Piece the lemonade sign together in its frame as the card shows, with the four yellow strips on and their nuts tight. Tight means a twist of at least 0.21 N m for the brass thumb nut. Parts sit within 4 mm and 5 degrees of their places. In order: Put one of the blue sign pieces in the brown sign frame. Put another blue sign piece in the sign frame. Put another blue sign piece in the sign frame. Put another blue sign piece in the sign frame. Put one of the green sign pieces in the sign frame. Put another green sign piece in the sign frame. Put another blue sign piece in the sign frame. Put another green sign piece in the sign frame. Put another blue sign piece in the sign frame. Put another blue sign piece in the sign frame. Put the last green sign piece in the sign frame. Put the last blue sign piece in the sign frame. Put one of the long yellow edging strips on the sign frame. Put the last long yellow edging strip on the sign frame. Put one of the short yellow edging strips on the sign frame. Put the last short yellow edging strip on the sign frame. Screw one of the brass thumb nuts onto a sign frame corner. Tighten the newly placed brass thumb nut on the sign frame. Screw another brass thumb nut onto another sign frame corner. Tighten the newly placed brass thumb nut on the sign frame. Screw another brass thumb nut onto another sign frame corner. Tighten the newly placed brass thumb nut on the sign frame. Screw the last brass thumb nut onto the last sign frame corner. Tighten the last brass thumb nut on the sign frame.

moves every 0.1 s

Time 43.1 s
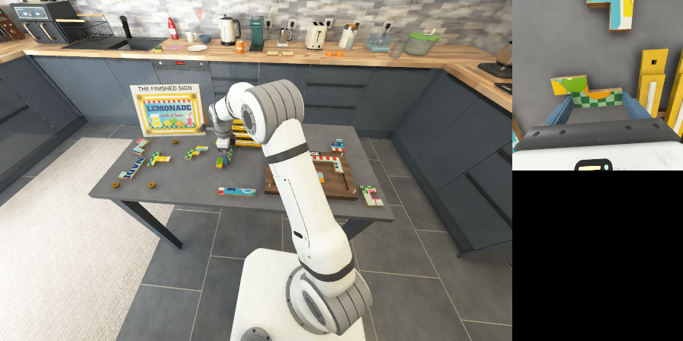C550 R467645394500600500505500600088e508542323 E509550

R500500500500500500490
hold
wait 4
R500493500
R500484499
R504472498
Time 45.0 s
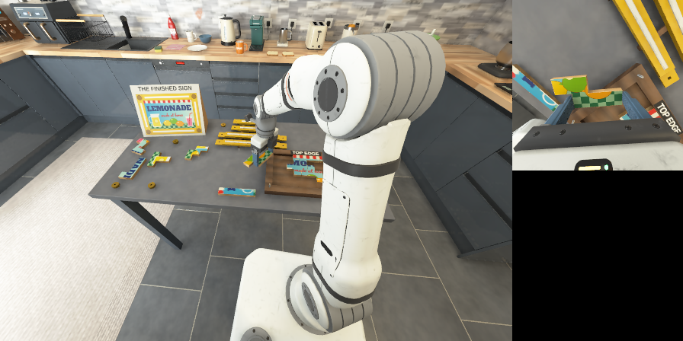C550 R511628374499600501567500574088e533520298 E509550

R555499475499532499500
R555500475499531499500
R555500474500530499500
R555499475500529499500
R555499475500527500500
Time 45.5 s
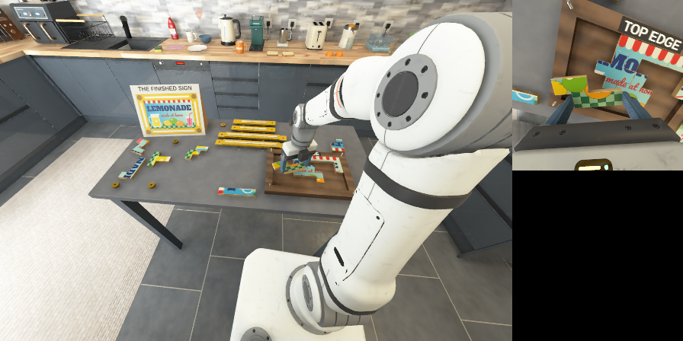C550 R541628361500600501597500525088e543515285 E509550

R554500476499524500500
R550502477499521499500
R540510482500515499500
R528518488500508499500
R515519494
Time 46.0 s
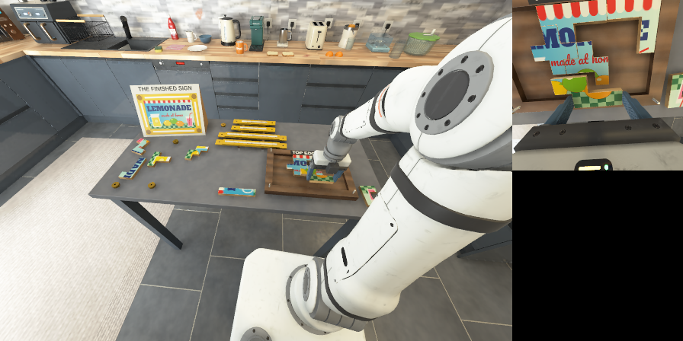C550 R565632350499600500600501492088e549514280 E509550

R506516499
R501509500
hold
hold
hold
R500500500
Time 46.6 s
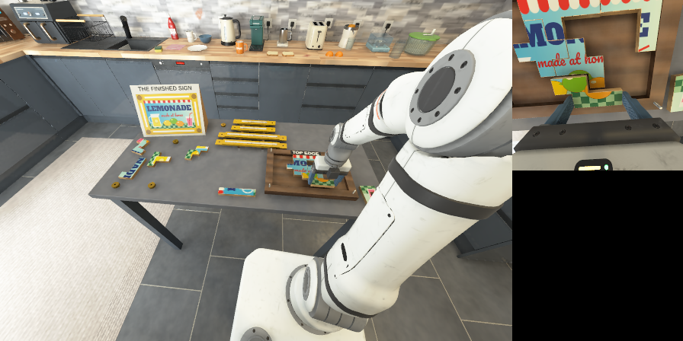C550 R566636350500600500600500492088e550515283 E509550

R500501500
R500502500
R500503500
R499503500
R499503500
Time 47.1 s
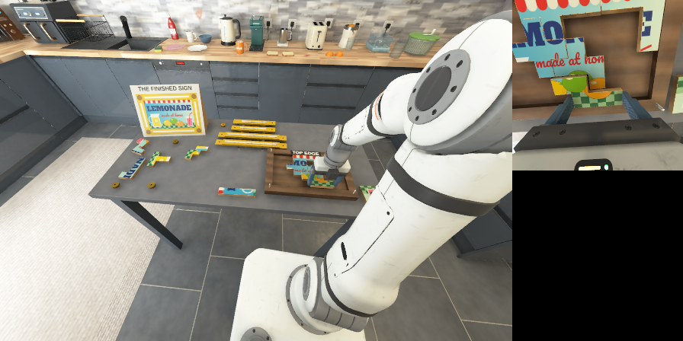C550 R566638350500600500600500492088e550515284 E509550

R500504500
R501504500
R501504500
R500505499
R500505499
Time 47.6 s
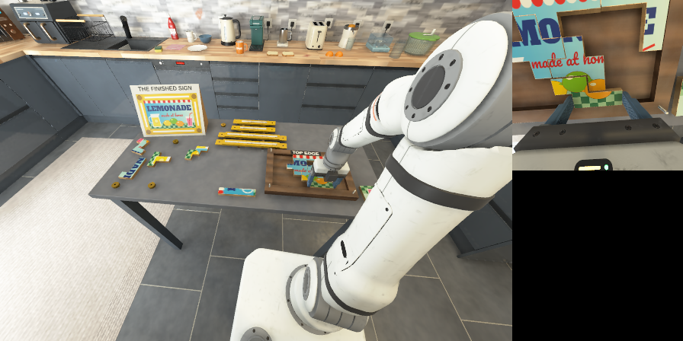C550 R566640350500600500600500492088e550515286 E509550

R501505500
R501503500
hold
hold
R500500500500500500514
R500500500500500500510
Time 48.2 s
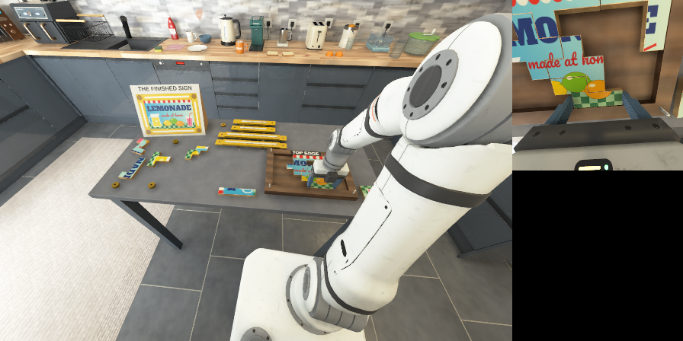C550 R566641350500600500600500492088e551516287 E509550

hold
hold
hold
hold
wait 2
R500493500
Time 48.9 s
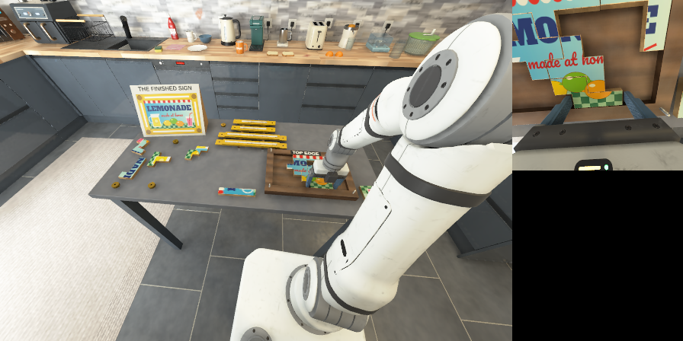C550 R566641350500600500600500492098e551516287 E509550

R501485500500501500460
R505476498500503500460
R512471497500508500460
R520476495500525500460
R525487494500544500465
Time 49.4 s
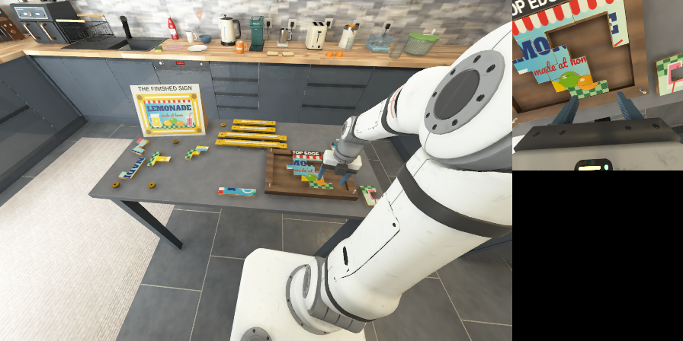C550 R573629348500600500594500466067e550514278 E509550

R526495495500553500500
R524499494499554500500
R522500494499554500500
R521500495500554499500
R520500495500554499500
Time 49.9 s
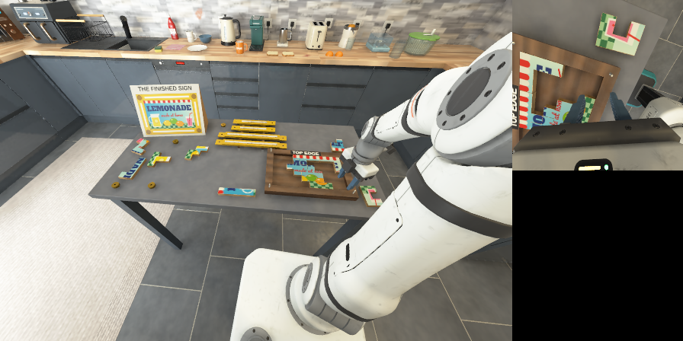C550 R585629345500600500521500402045e552514278 E509550

R520500495500554500500
R520500495500553500500
R520500495500553500500
R521500495500554499500
R522500495500554499500
